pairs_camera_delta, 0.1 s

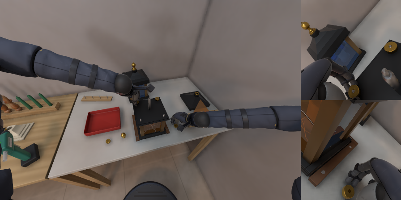R 165 164 652, -4 71 70, -45 -64 62, 34, tips 15 22 124, 24 71 125, 7 72 125, -10 40 66, -21 39 59. L -79 11 574, 0 71 70, -6 70 -71, 17, tips 15 -30 124, 23 -63 126, 6 -61 124, -10 -43 56, -22 -42 51. Base. Head 0 45. Camera 591, 0 -71 -70

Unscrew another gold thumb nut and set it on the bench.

R: position x=+1 y=+0 z=+1 rotation rx=+0.0 ry=-0.1 rz=+0.0 grip=+1 thumb thumb_x=+0 thumb_y=-1 thumb_z=+0 index index_x=+0 index_y=+0 index_z=+0 middle middle_x=+0 middle_y=+0 middle_z=+0 ring ring_x=+0 ring_y=+0 ring_z=+0 little little_x=+0 little_y=+0 little_z=+0 | L: position x=+3 y=+0 z=+1 rotation rx=+0.0 ry=-18.9 rz=-18.7 grip=-15 thumb thumb_x=+6 thumb_y=-17 thumb_z=-6 index index_x=-1 index_y=+10 index_z=-4 middle middle_x=+0 middle_y=+3 middle_z=-2 ring ring_x=+0 ring_y=+0 ring_z=+0 little little_x=+1 little_y=+1 little_z=+0 | base forward=+0 left=+0 turn_left=+0.0 | head pan=+0.0 tilt=+0.1
